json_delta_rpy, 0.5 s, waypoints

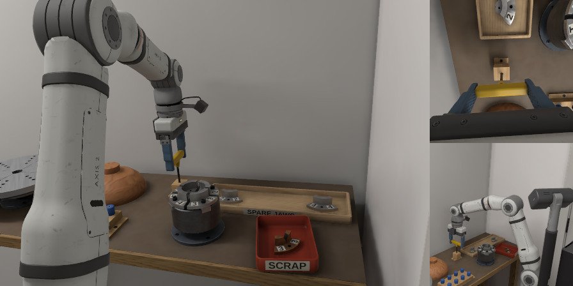R 575 79 106, 0 -1 -100, -100 -7 1, 81. Camera -198 -310 438, 89 32 -32, 31 -95 -8

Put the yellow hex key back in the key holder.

{"arm": {"position": {"x": 0.3, "y": 0.0, "z": 1.4}, "grip": 0.88}}
